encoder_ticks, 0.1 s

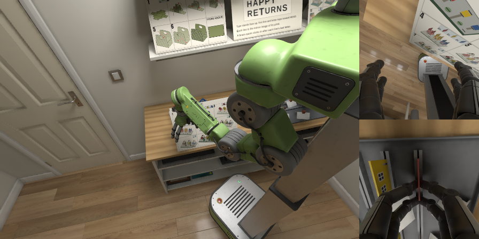R joints 84 23 20 37 151 96 -86, 131 -700 36, 1 0 -100, -88 47 -1, 0, tips 18 -6 146, 18 7 146, -18 5 146, -18 -6 146. L joints 4 -42 84 69 55 -142 142, 404 218 219, 0 0 -100, 0 -100 0, 126, tips 18 74 147, 18 -74 147, -18 -74 147, -18 74 147. Torso joints 842. Base. Camera -76 538 932, 59 -36 -73, -61 -79 -10
3008,2314,2276,2466,3770,3137,1075,0,18,-6,146,18,7,146,-18,5,146,-18,-6,146,2091,1566,2998,2829,2678,434,3658,126,18,74,147,18,-74,147,-18,-74,147,-18,74,147,842,0,0,2048

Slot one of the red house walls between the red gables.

3008,2306,2287,2473,3765,3150,1070,0,18,6,140,18,-11,137,-18,-15,136,-18,13,136,2092,1566,2998,2829,2678,434,3658,126,18,74,147,18,-74,147,-18,-74,147,-18,74,147,842,0,0,2048
